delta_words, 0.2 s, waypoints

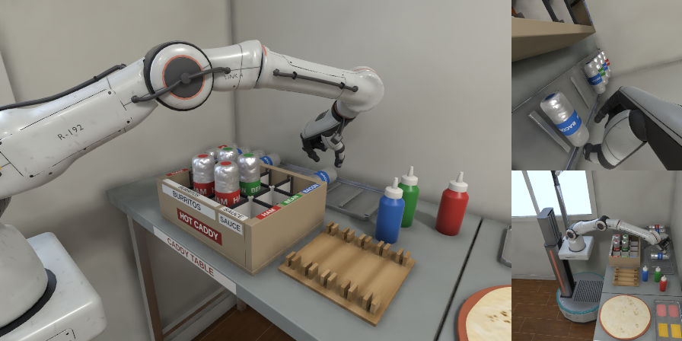R 217 297 854, 35 85 39, -74 0 67, 32, tips 21 29 177, 22 104 178, 9 61 105, -14 57 94, -30 55 85. Base. Camera 1263, 0 36 93, 100 1 0

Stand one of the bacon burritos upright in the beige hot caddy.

R down 3 tipaway 0 open 1t499500500i500500500m500500500r500500500l500500500 B500500500
